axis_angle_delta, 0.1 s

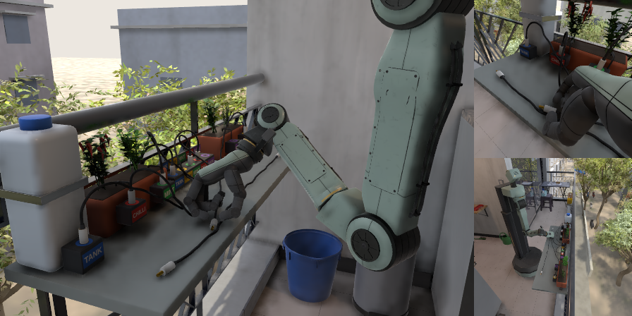R 404 126 10, -31 36 -88, 75 66 0, 9, tips 22 36 129, 23 76 130, 8 52 90, -13 48 80. Base. Camera -155 613 371, 68 -68 -28, -70 -71 0

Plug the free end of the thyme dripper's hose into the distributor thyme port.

position: 0.6 0.7 -0.4; rotation: 0.44 -0.76 -0.47 0.2; gripper: 0.9; thumb: -0.1 0.0 -0.1; index: 0.0 0.0 0.0; middle: -0.1 0.0 0.0; ring: 0.0 0.0 0.0
